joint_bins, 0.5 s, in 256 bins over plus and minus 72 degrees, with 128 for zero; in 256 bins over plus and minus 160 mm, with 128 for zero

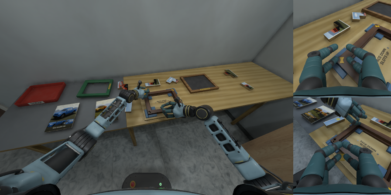R joints 3 35 -16 116 67 -54 54, 485 -108 92, 46 71 -53, 84 -54 0, 0, tips 19 -6 131, 19 7 131, -19 11 131, -19 -9 131. L joints 36 10 -39 70 31 -36 87, 676 11 61, 72 -47 -51, -55 -83 0, 18, tips 19 17 131, 19 -17 131, -19 -17 131, -19 19 131. Torso joints 693. Base. Head 0 48. Camera 132 -1 592, 67 0 -74, 0 -100 0

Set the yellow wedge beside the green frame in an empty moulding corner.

128 128 128 128 128 128 128 0 128 128 128 128 128 128 128 128 128 128 128 128 128 128 128 129 128 127 128 39 128 128 128 128 128 128 128 128 128 128 125 128 128 128 128 128 128 128
